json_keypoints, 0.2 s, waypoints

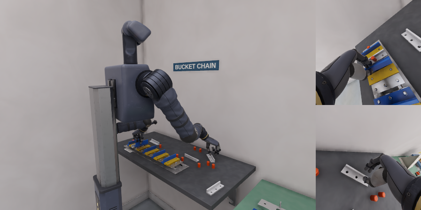R 611 -53 48, 4 -2 -100, 86 -52 5, 19, tips 15 30 125, 24 64 126, 6 63 126, -10 40 66, -21 39 60. L 245 358 76, 0 6 -100, 21 -98 -6, 0, tips 15 -38 124, 25 -52 126, 7 -54 125, -10 -43 56, -22 -41 51. Base. Camera -323 -890 617, 50 85 -18, 86 -51 -2
{"right": {"points": [606.3, -50.7, 168.2, 594.6, -43.4, 47.5, 627.7, -63.4, 49.3], "thumb": [14.7, 29.8, 124.7], "index": [24.3, 63.7, 126.1], "middle": [6.5, 63.4, 125.5], "ring": [-9.7, 40.4, 65.8], "little": [-21.4, 39.3, 59.6]}, "left": {"points": [244.3, 350.8, 196.0, 246.7, 348.0, 75.7, 242.5, 367.7, 76.8], "thumb": [15.5, -37.8, 123.8], "index": [25.3, -52.0, 125.6], "middle": [7.1, -54.0, 124.9], "ring": [-10.1, -43.3, 55.6], "little": [-22.1, -41.4, 50.7]}, "base": [0.0, 0.0, 0.000]}

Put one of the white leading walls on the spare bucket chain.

{"right": {"points": [605.9, -51.7, 154.2, 594.1, -44.5, 33.4, 627.4, -64.6, 35.3], "thumb": [14.6, 29.9, 124.7], "middle": [7.0, 63.9, 125.5], "ring": [-9.8, 40.3, 65.4], "little": [-21.6, 39.6, 59.4]}, "left": {"points": [240.1, 348.4, 193.1, 245.5, 348.5, 72.8, 240.6, 367.8, 74.3], "thumb": [20.0, -61.8, 113.1], "index": [20.7, -39.2, 119.8], "middle": [5.1, -43.4, 119.5], "ring": [-10.2, -43.6, 55.5], "little": [-21.7, -41.4, 50.7]}, "base": [0.2, 0.0, 0.000]}
